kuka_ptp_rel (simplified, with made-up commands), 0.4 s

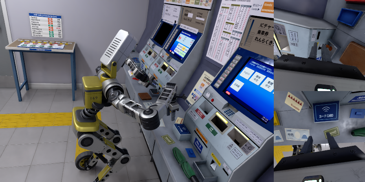R joints 132 77 -114 123 -81 91 -136, 374 -320 133, 21 0 -98, 0 -100 0, 47. L joints 108 41 -107 130 38 -82 4, 495 133 131, 85 4 -52, -52 8 -85, 15. Torso joints 238. Base. Camera -252 -1137 778, 37 82 -44, 93 -36 11

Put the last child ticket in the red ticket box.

R: PTP_REL {A1 -0.05, A2 0.01, A3 -0.03, A4 0.03, A5 -0.05, A6 -0.06, A7 0.02}
L: PTP_REL {A1 -3.89, A2 20.77, A3 -7.30, A4 3.66, A5 -26.61, A6 13.39, A7 1.07}
